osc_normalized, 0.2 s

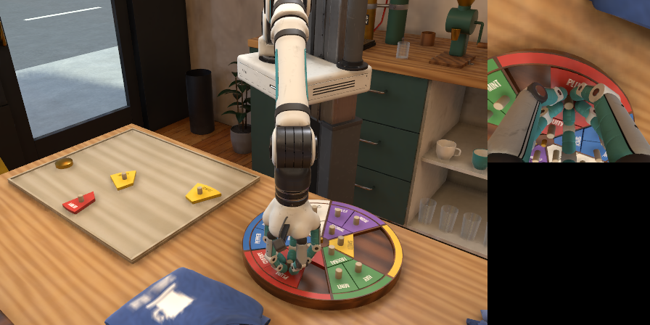R 415 603 43, 0 0 -100, -15 -99 0, 18, tips 0 -17 147, 16 -5 146, 10 14 147, -9 13 146, -15 -5 146. Base. Camera 803 1179 637, -40 -79 -47, -88 47 -3

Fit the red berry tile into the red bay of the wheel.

[0.002, -0.009, 0.077, 0.000, 0.000, 0.000, 0.79, 0.000, 0.007, -0.001, 0.000, 0.000, 0.000, -0.003, -0.007, -0.001, 0.000, 0.000, 0.000, 0.002, 0.001, 0.006, 0.000, 0.000, 0.000]
